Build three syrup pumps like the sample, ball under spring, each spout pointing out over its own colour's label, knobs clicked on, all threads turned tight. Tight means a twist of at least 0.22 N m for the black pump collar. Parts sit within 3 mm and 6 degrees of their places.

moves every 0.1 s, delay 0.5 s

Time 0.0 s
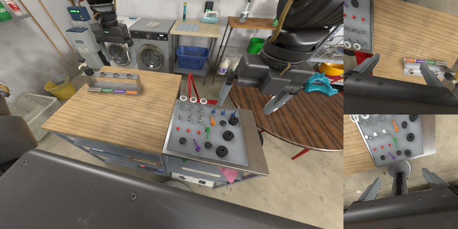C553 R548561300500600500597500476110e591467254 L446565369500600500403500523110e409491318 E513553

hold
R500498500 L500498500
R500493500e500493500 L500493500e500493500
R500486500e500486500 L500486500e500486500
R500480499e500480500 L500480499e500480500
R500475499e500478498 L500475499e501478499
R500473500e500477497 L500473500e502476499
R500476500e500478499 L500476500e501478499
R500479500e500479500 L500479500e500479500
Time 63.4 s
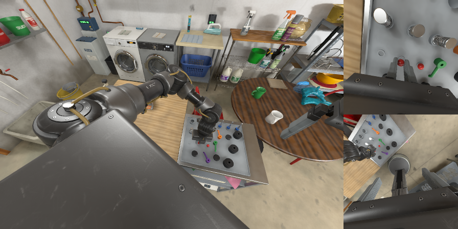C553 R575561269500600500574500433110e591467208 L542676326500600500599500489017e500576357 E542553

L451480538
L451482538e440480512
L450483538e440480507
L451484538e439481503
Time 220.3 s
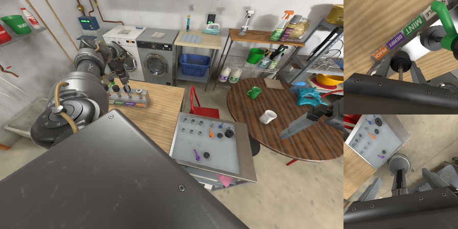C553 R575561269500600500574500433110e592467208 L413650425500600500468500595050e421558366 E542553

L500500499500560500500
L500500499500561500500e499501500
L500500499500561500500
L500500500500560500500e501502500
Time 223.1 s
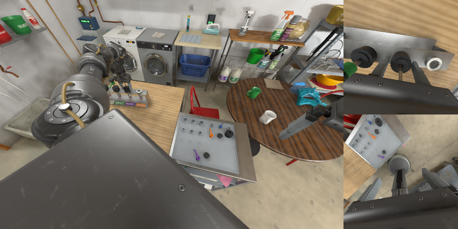C553 R575562269500600500574500433110e592467208 L412651425500600500600500498060e423563366 E542553

L500499500500443500500e500499500
L500499499500442500500
L500499499500442500500e500501500
L500500500500443500500e500499499
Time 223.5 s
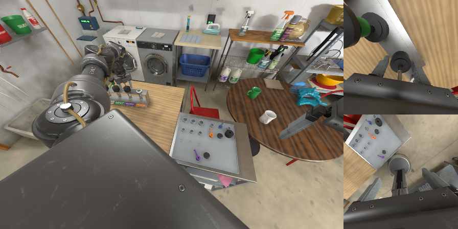C553 R575562269500600500574500433110e592467208 L412651425500600500568500573060e424563367 E542553

L500500500500443500500e500499500
L501500500500443500500e500499499
L500500499500443500500
L500499499500442500500e500501500
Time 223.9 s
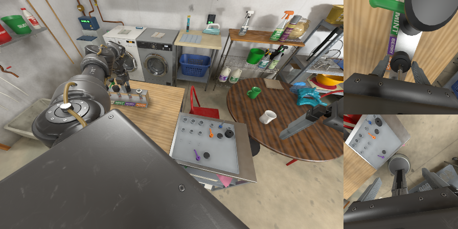C553 R575562269500600500574500433110e592467208 L413651425500600500491500600060e424564367 E542553

L500500499500442500500e499499500
L500500500500443500500e500499500
L500500500500442500500
L501499500500442500500e500499500
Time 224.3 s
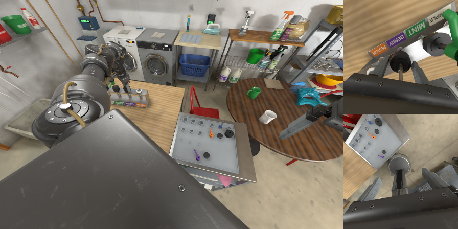C553 R575562269500600500574500433110e592467208 L413651425500600500421500561060e424563367 E542553

L501499500500443500500
L500500499500442500500e501501499
L500500499501446500486
L500500499500466500500
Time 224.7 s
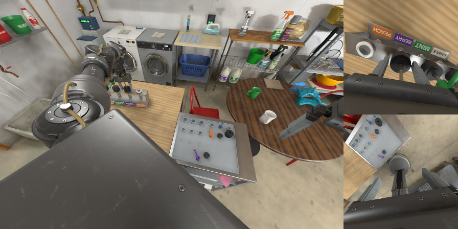C553 R575562269500600500574500433110e592467208 L413650425500600500402500481060e425564367 E542553

L500500500500487500500
L501500500500498500500
hold
hold
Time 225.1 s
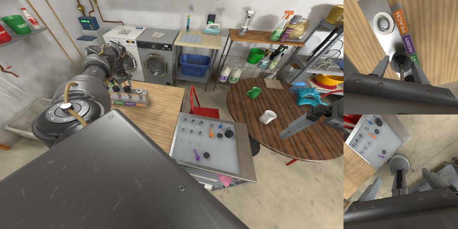C553 R575562269500600500574500433110e592467208 L413651425500600500446500416060e425564367 E542553

L500500500500500500495
hold
hold
hold
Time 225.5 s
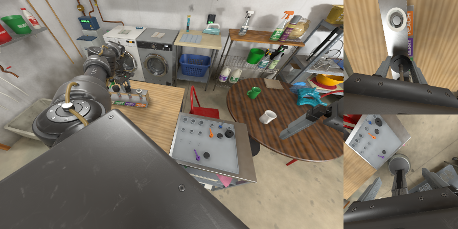C553 R575562269500600500574500433110e592467208 L413651425500600500457500410050e426565367 E542553

hold
L500500500500524500500
L500500500500547500500
L500500500500556500500
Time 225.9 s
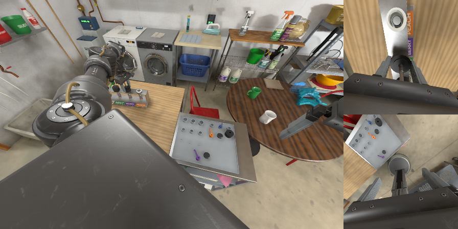C553 R575562269500600500574500433110e592467208 L413651425500600500457500410050e427565368 E542553

L500500500500557500500
L500500500500557500500
L500500500500557500500
L500500500500557500500
L500500500500557500500
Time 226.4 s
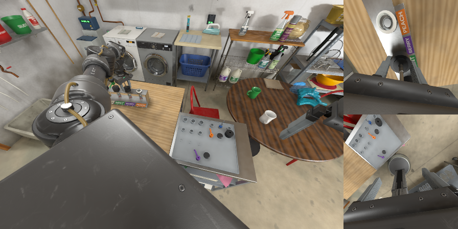C553 R575562269500600500574500433110e592467208 L413651425500600500423500436050e424563367 E542553

L501500500500557500500
L501500500500557500500
L501500500500558500500e500500499
L501500500500558500500
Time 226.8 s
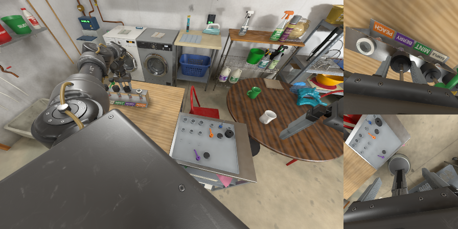C553 R575562269500600500574500433110e592467208 L413651425500600500401500514050e421560366 E542553

L501500500500558500500e501501501
L501500500500558500500
L501500500500558500500e501501500
L501500500500557500500
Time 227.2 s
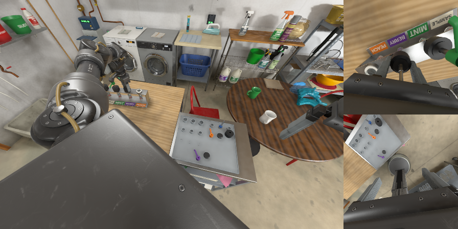C553 R575562269500600500574500433110e592467208 L413651425500600500444500583050e421559366 E542553

L500500500500557500500e501502500
L500500500500558500500
L500500500500558500500e502502500
L501500500500558500500
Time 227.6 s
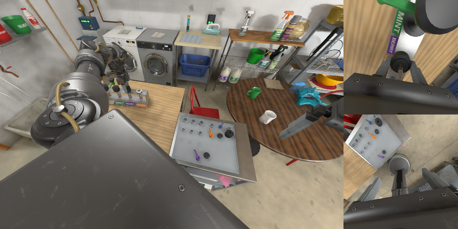C553 R575562269500600500574500433110e592467208 L413651425500600500524500597050e421559366 E542553

L501500500500557500500e501500500
L501500500500558500500e501501500
L500500500500558500500e500501500
L500500500500558500500e500500499
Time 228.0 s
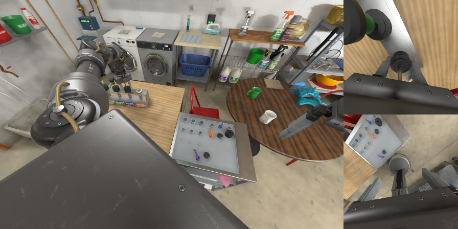C553 R575562269500600500574500433110e592467208 L413651425500600500588500547050e421559366 E542553

L500500500500557500500e500500500
L500500500500558500500e500499500
L500500500500557500500
L500500500500554500511
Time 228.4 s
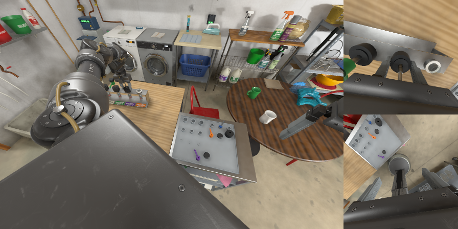C553 R575562269500600500574500433110e592467208 L413651425500600500594500465050e421559366 E542553

L500500500500534500500
L500500500500513500500
hold
hold
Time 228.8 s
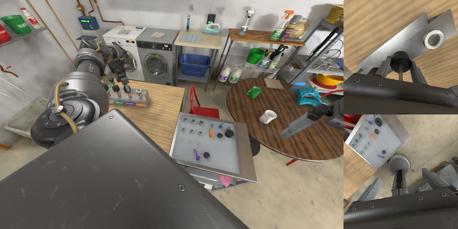C553 R575561269500600500574500433110e591467208 L413651425500600500537500407050e421557366 E542553

hold
L500499499500476500500
L500499500500453500500
L500500500500443500500
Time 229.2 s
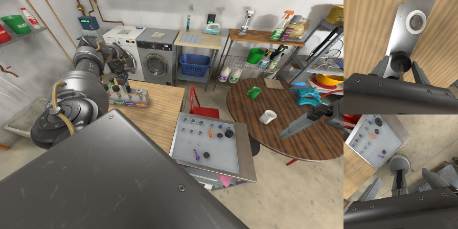C553 R575561269500600500574500433110e591467208 L413651425500600500497500400061e421556366 E542553

L501500500500443500500
L500500500500443500500
L500500500500443500500
L500500500500442500500
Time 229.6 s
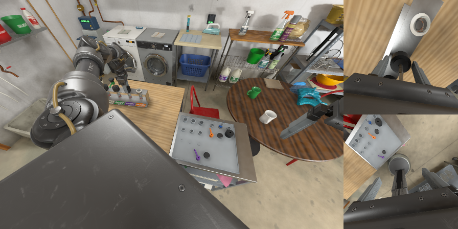C553 R575561269500600500574500433110e591467208 L413651425500600500529500404061e421558366 E542553

L501500500500442500500
L501500499500443500500
L500500499500443501500e502502500
L499499500500443501500e501499500
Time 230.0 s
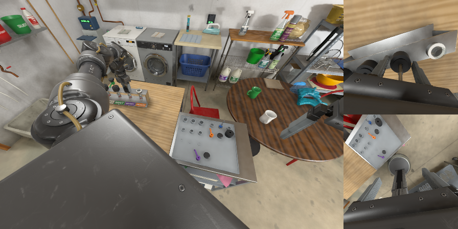C553 R575561269500600500574500433110e592467208 L413651425500600500590500457061e422561366 E542553

L500499500500444500500e502499501
L500500500500443500500e502500501
L500500500500443500500e501500500
L501500500500443500500e499499500
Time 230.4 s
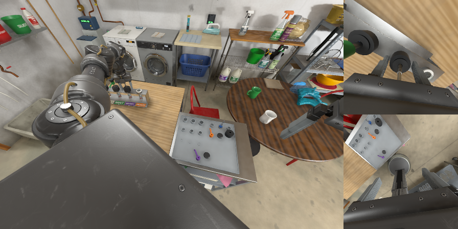C553 R575561269500600500574500433110e592467208 L413651425500600500592500540061e424564367 E542553

L500499499500442500500
L500499499500442500500e500501500
L500500499500443500500e499500500
L500500500500443500500e500499500
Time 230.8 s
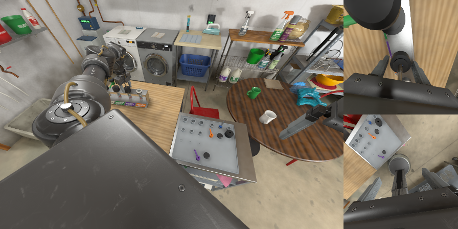C553 R575562269500600500574500433110e592467208 L413651425500600500533500594061e425564367 E542553

L500500500500442500500e502500500
L501500500500443500500e500499499
L500500499500442500500
L500499499500442500500e499500500
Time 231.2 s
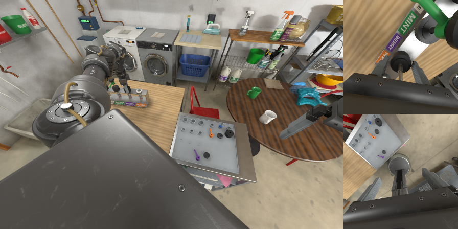C553 R575562269500600500574500433110e592467208 L413651425500600500452500588061e425564367 E542553

L500500499500443500500e498499500
L500499500500443500500e500498500
L500500500500443500500
L500500500501442500500e506507501
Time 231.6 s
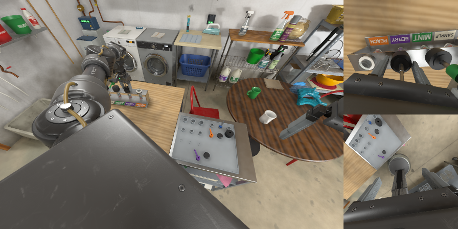C553 R575562269500600500574500433110e592467208 L413651425500600500403500522061e425564367 E542553

L501500500500446500485e510506502
L500499500500466500500
L501499500
Le501501500
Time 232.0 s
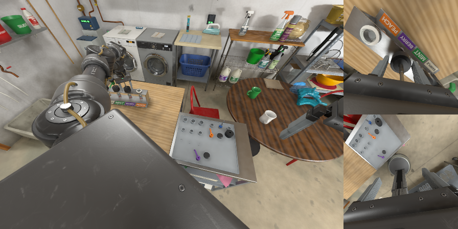C553 R575562269500600500574500433110e592467208 L413651425500600500418500443061e426564367 E542553

L500500500
L500500500500500499494
hold
hold
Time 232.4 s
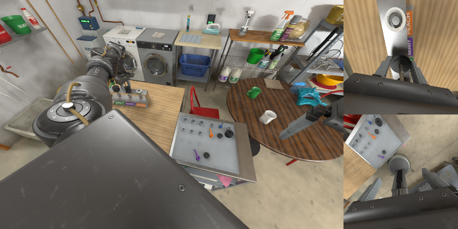C553 R575562269500600500574500433110e592467208 L413651425500600500457500410051e428566368 E542553

hold
L500500500500525500500
L500500500501549500500
L500500500501558500500
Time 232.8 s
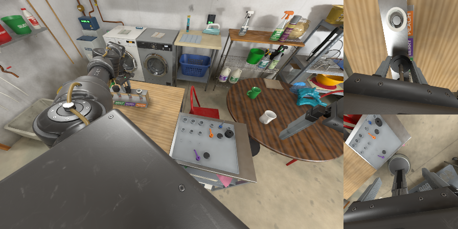C553 R575562269500600500574500433110e592467208 L413652425500600500457500410051e429567368 E542553

L500500500500559499500
L500500501500560499500
L501500501500560500500
L501500501500560500500e492488498
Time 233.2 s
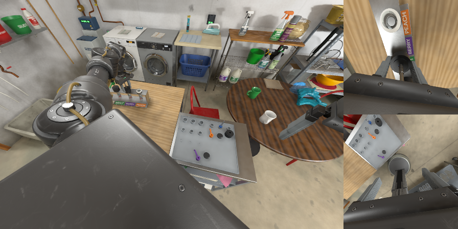C553 R575562269500600500574500433110e592467208 L413652425500600500430500429051e426565367 E542553

L501500500500559500500
L500500500500559500500e497495499
L501500500500560500500
L501500500500559500500e500500500
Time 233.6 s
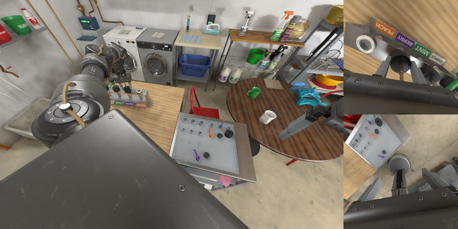C553 R575562269500600500574500433110e592467209 L412652425500600500400500508051e423562367 E542553

L501500500500560500500
L501500500500560500500e502503500
L501500500500559500500
L501500500500559500500e501502500
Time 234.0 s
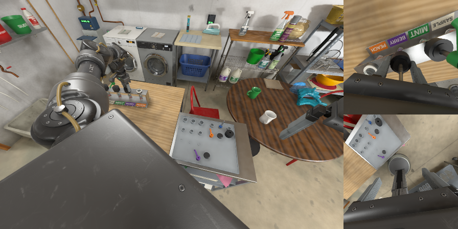C553 R575562269500600500574500433110e592467208 L413652425500600500441500581051e421559366 E542553

L501500500500559500500
L501500500500559500500e500500500
L501500500500559500500
L501500500500559500500e501501500
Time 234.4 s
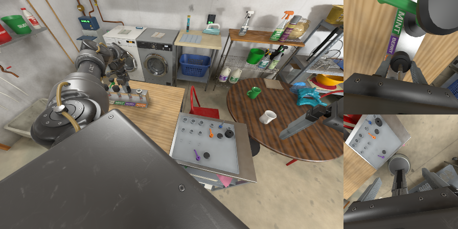C553 R575562269500600500574500433110e592467208 L413652425500600500524500597051e421559366 E542553

L501500500500559500500
L501500500500559500500e501502500
L501500499500558500500
L501500499500549500500e499501500
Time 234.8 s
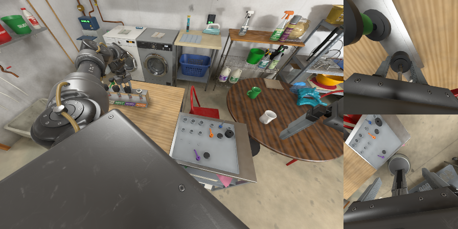C553 R575562269500600500574500433110e592467208 L413652425500600500589500545051e421559366 E542553

L501500500500536500500
L501500500500524500500
L501500500500515500497
L500500500500508500500
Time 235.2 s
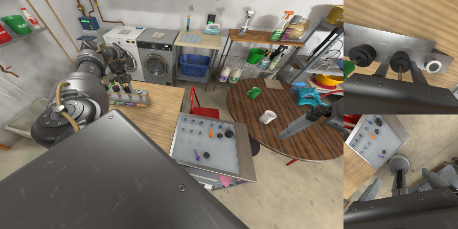C553 R575562269500600500574500433110e592467208 L413652425500600500593500464051e421559366 E542553

hold
hold
hold
hold
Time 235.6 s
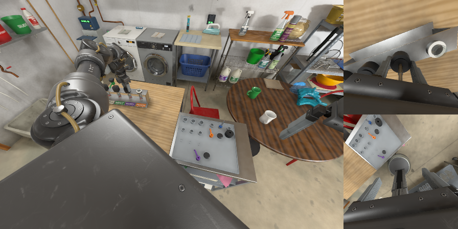C553 R575562269500600500574500433110e592467208 L413652425500600500574500433050e421559366 E542553

L500500500500506500500
L500500500500509500511
L500500500500508500500
hold
L500500499
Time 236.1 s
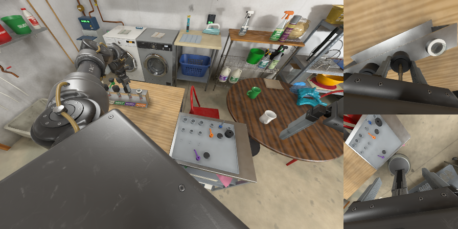C553 R575562269500600500574500433110e592467208 L413652425500600500572500431050e421559366 E542553

hold
hold
hold
L500490500e499498500
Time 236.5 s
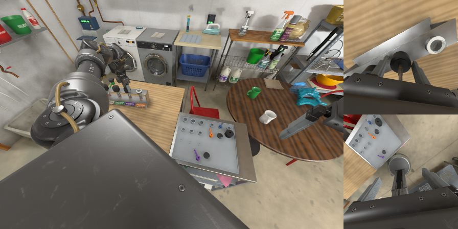C553 R575562269500600500574500433110e592467208 L413652425500600500567500425061e421559366 E542553

L500479500e496493499
L502471499500502500500
L505467497500504500500
L508466495500506500500
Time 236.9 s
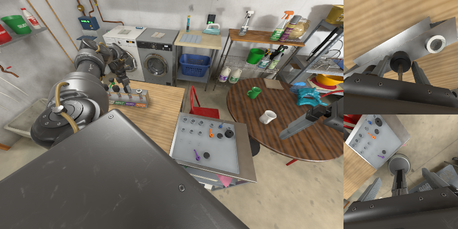C553 R575562269500600500574500433110e592467208 L413652425500600500566500425061e421558366 E542553

L512468492500507500478
L517472490500508500500
L522477488499508500500
L526481485499508500500
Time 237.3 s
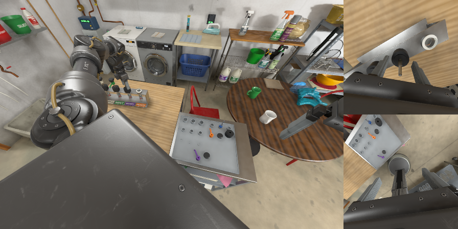C553 R575561269500600500574500433110e592467208 L414641424500600500564500423061e418553365 E542553

L529485483500508500500
L532489482500508500500
L534492480499509500500
L540495476499510500500e500491499
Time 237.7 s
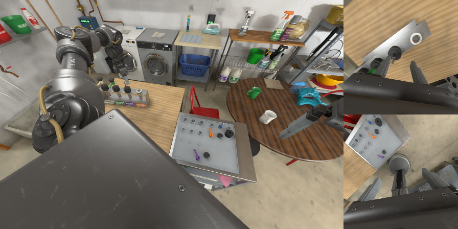C553 R575561269500600500574500433110e592467208 L420629421500600500555500416039e411546362 E542553

L545498473500511500500
L551500468500513500500
L553504465499514500500
L552507465499514499500
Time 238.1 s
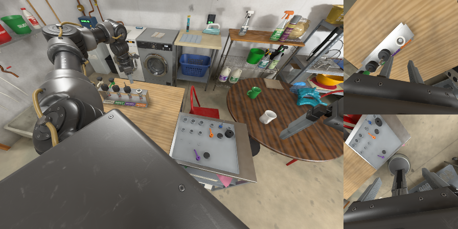C553 R575561269500600500574500433110e592467208 L433624413500600500544500410039e408544360 E542553

L549509465499514499500
L548511464499514499500
L547512463499514500500e529496512
L546513463499514499500e533496512
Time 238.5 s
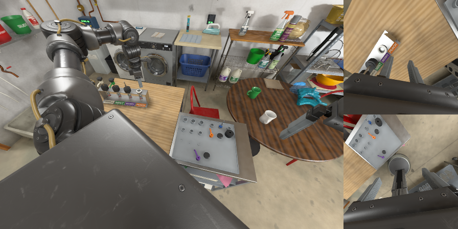C553 R575562269500600500574500433110e592467208 L454624400499600501527501404039e410542361 E542553

L544514463500513499500
L542515462500512499500
L539515461499512500500
L538515460499513500500
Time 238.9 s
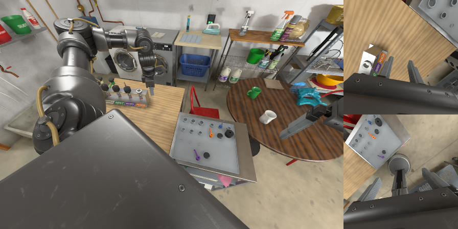C553 R575562269500600500574500433110e592467208 L474628385499600500507500400039e420541366 E542553

L539517458500514500500e550506507
L539518456500514499500e551507505
L538518455499514499500e555510501
L538519452499514500500
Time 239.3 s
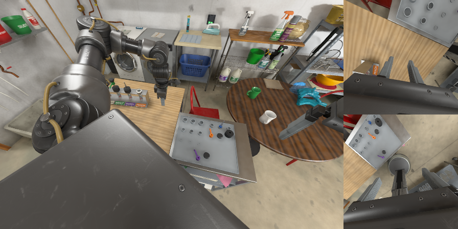C553 R575562269500600500574500433110e592467209 L491635369500600500488500401039e436542370 E542553

L537521450500514500500
L537522448500515500500
L536522448500515499500
L535523447500515499500
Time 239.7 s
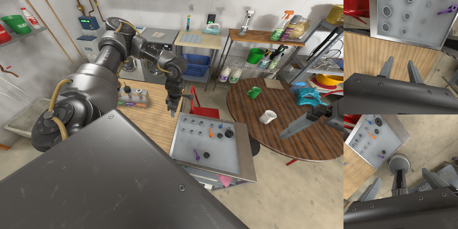C553 R575562269500600500574500433110e592467208 L507642351500600500468500405039e458545372 E542553

L533525448500515500500e560522473
L531527451500515500500
L528530455500514500500
L522531464500512500500
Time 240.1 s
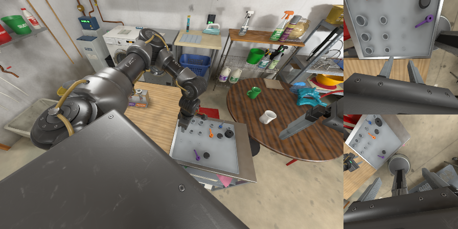C553 R575562269500600500574500433110e592467208 L523651329500600500449500414039e485554367 E542553

L515531473499510499500e518533478
L508527486499506499500e506528487
L503522495
L501514499
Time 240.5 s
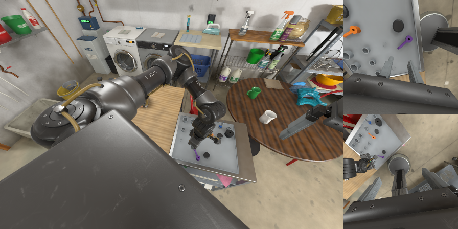C553 R575562269500600500574500433110e591467208 L536663309499600501432500427039e509565354 E542553

L500507499
L500502500
hold
hold
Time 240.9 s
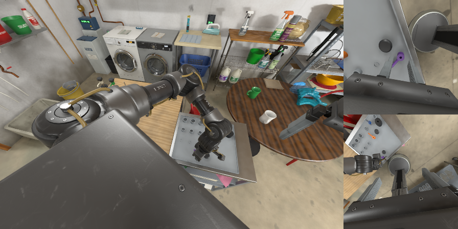C553 R575562269500600500574500433110e592467208 L541674301500600500425500434039e514576347 E542553

hold
L499507501
L499513501
L499515501
